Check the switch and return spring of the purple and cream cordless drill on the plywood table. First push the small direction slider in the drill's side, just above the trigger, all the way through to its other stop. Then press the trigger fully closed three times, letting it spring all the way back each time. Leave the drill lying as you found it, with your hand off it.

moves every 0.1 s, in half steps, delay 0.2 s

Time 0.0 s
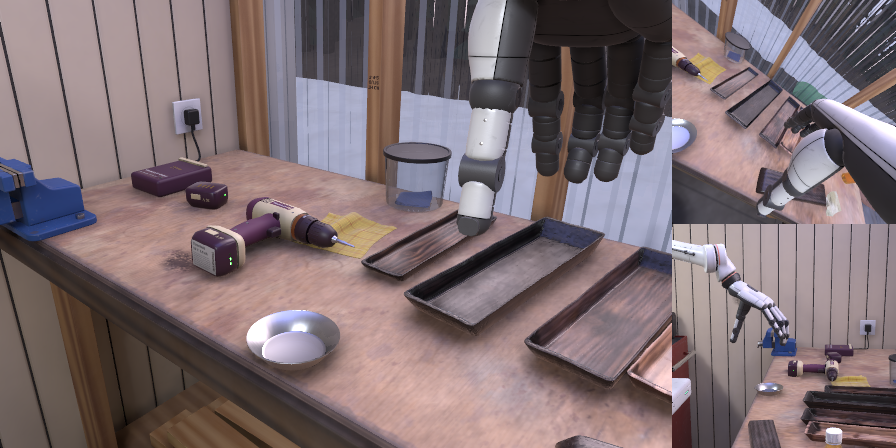C523 R537531348500600500563500578136t521485675i530648677m506649678r482650673l460647646e421465289

hold
Ri499500500m500498500
R498498500i497500500m500473498r500485502l500497502
Ri494500500m501437479r501441491l502469509
Ri493500499m502424446r502417458l509424494
Rm503446440r503431425l510415454
Rm502478458r502470436l506447436
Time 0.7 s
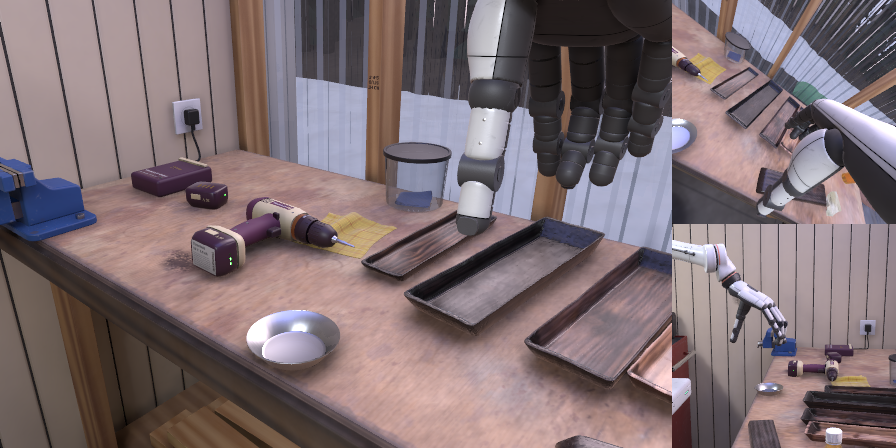C523 R537531348500600500563500578126t521485675i527648677m506615673r482625674l461637651e421465289

R500500498m501495484r501495467l501486452
Rm500499491r501500492l500500482
Ri500501500m500500494r501500497l501502492
R494500510500494500500t500506501i500496500m500500495
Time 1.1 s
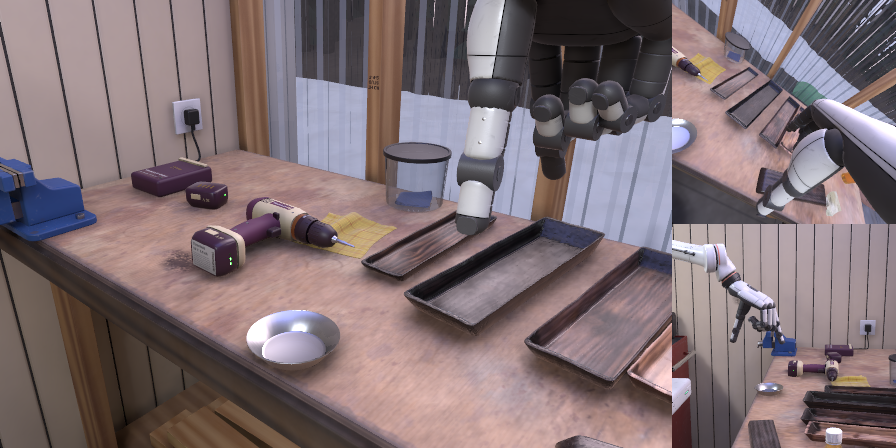C523 R537531348500600500563500578097t521484675i522643678m509562612r485557597l469554593e421465289

R485502528498486498500t500511501i500490500
R475506551498478496500t500513501i500488500
R466510567498470494500t500513500i500489500
R458512579498468494500t500512500i500488500
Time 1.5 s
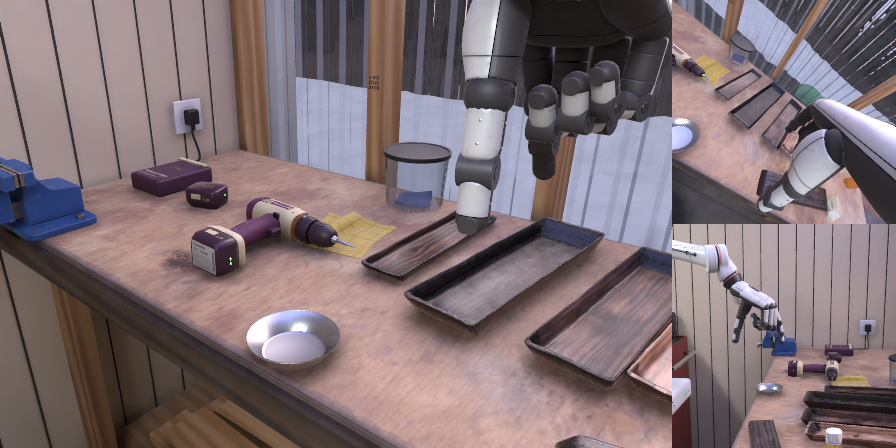C523 R536532351501600499559500581087t522491676i522637678m509562605r486557594l470556585e422465289

R454514589500468496500t500512500i500488500
R453516593500468496500t500513500i500489500
R453516593500466496500t500512500i500496500
R452516589502466494500t500509500i500495500
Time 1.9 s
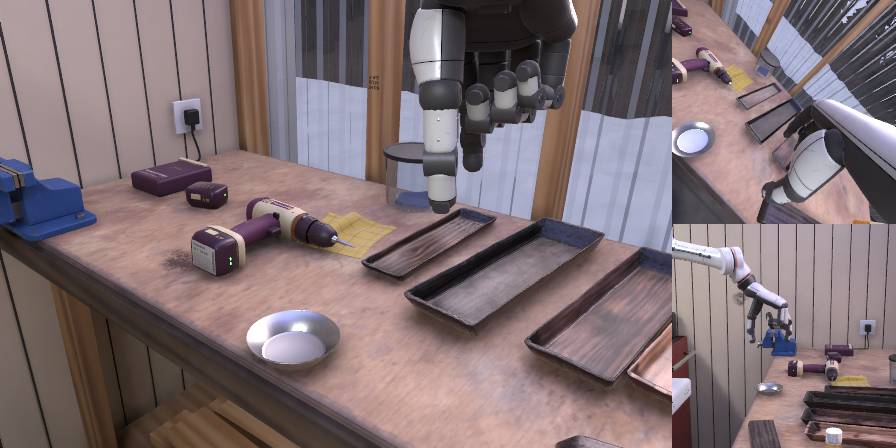C523 R528534368505600498539500592063t522507677i522621678m509562605r486557594l470556585e424465290

R454518589502468494500t500503500
R455518591504468496500t500499500i500499500l500500499
R455518591504468496500t500508499i500492499m500500498r500500498l500500498
R452520589504466496500t500502500i500499500m500500501r499500500l500500499
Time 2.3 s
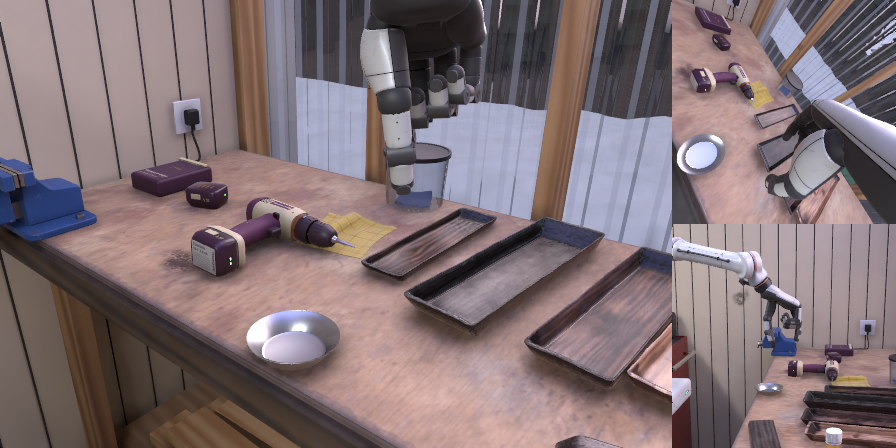C523 R518538388511599498515500599048t522519677i522614678m509562605r486557594l470556585e428465295

R452520589504466496500t500506500i500494500m500500499r500500499
R454522589504468496500t500497500i500504500m500500501r500500501
R454524589504468496500l501500501
R454528587506468496500
